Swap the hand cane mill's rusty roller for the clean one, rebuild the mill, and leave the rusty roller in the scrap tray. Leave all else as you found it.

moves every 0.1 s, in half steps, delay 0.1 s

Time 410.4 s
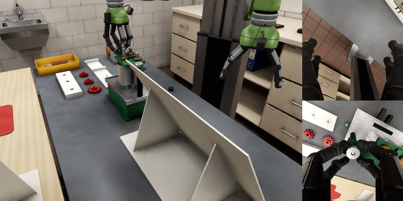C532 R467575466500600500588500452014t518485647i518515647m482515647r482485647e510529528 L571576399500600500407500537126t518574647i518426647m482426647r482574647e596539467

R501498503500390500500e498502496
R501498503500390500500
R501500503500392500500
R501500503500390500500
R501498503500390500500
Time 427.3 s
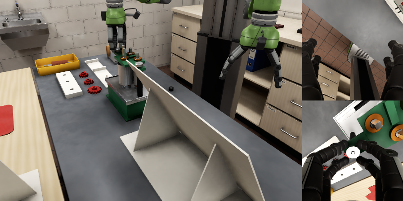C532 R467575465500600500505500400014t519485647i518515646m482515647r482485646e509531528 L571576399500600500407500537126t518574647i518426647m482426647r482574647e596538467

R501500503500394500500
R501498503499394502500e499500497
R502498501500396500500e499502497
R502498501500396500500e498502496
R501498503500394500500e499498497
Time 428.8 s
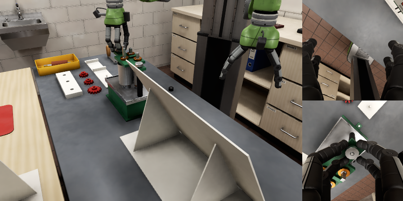C532 R467575466500600500520500598014t519485647i518515646m482515647r482485646e510530528 L571576399500600500407500537126t518574647i518426647m482426647r482574647e596538467

R502498501500430500500
R501500503500470500500
hold
hold
Rt500502500i500499500m500498500r500501500
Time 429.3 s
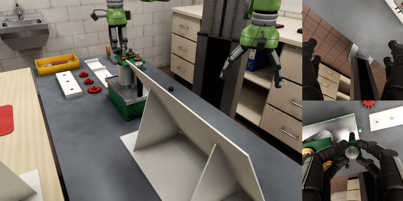C532 R467575465500600501469499595014t519485647i518515646m482515647r482485646e510530528 L571576399500600500407500537126t518574647i518426647m482426647r482574647e596538467

Rt500505500i500496500m500495500r500504500
Rm500495500
Rt500505500i500496500m500494500r500504500
Rt500505500i500496500m500494500r500504500
R501498503t500505500i500496500m500494500r500504500
R501498503500502500500t500505500i500496500r500505500
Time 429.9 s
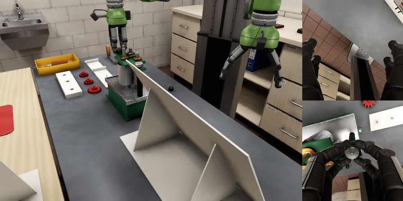C532 R467575466500600501470499595003t519491647i518511646m482509647r482489646e510530528 L571576399500600500407500537126t518574647i518426647m482426647r482574647e596538467

R501498503500534500500i500495500m500496499r500500499
R501498503500576500500t500502499i500498499m500496498r500502499
R501500503500600500500t499507497i500492497m500490496r500508497
R501500503500604500500t499511495i500488494m500485493r500514495
R501498503500604500500t500512494i500486493m500484492r500515494
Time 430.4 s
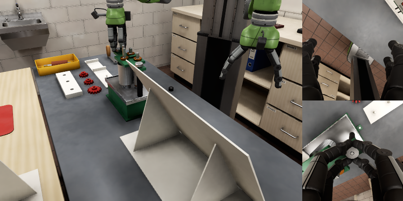C532 R467575465500600500524499597000t519494647i518507646m482505647r482492646e509533527 L571576399500600500407500537126t518574647i518426647m482426647r482574647e596538467

R499498502500606500500e498508496
R498498503499606502500e498500499
R500498504500606500500e498498499
R500498504500604500500e498498499
R498496503500604500500e499496497
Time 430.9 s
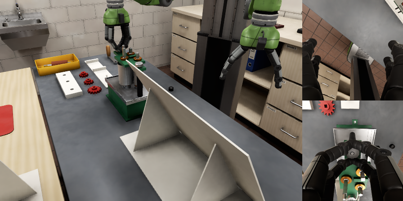C532 R468575465500600500590500544000t520497646i518505645m482502646r482496645e509535527 L571576398500600500407500537126t518574647i518426647m482426647r482574647e596538467

R498498503500606500500
R500496504500606500500e498500496
R500496504500604500500e497498498
R500498504500604500500e497498498
R500496504500606500500e497500498
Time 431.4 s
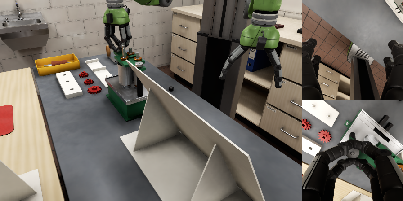C532 R467575465500600500583500444000t520498645i518505645m482503646r482497645e509535527 L571576398500600500407500537126t518574647i518426647m482426647r482574647e596538467

R500496504500606500500e497498498
R500498504500606500500e497498498
R500498504500606500500m500485493e497498498
R500498504500606500500e497498498
R500498504500604500500e497498498
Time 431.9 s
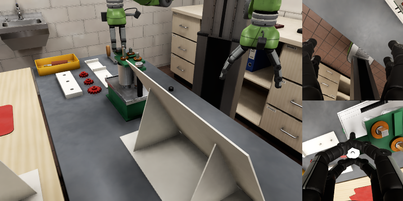C532 R467575465500600500511500401000t520496646i518505645m482505647r482497645e509535527 L571576399500600500407500537126t518574647i518426647m482426647r482574647e596538467

R500498504500604500500e497502498
R501498503500606500500e497502498
R501498503500608500500
R500498504500606500500
R500498504500606500500e496516495
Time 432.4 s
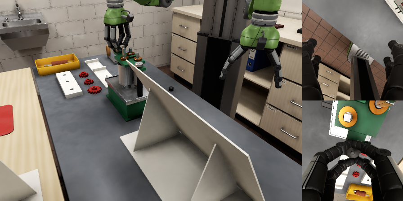C532 R467575465500600500425500434000t520494647i518504645m482508648r482499644e509536526 L571576399500600500407500537126t518574647i518426647m482426647r482574647e596538467

R500498504500606500500i500490495m500480490r500506497
R498500503500576500500
R500500504
R504502505500508500500t499512495
R504502505
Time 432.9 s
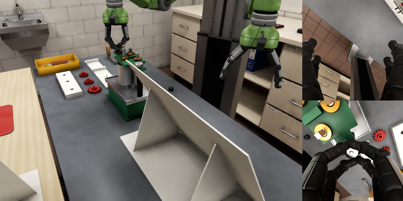C532 R467575465500600500400500498000t520494647i518502644m482511649r482502642e508539525 L571576399500600500407500537126t518574647i518426647m482426647r482574647e596538467

R501498503
hold
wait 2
R501498503
hold
hold
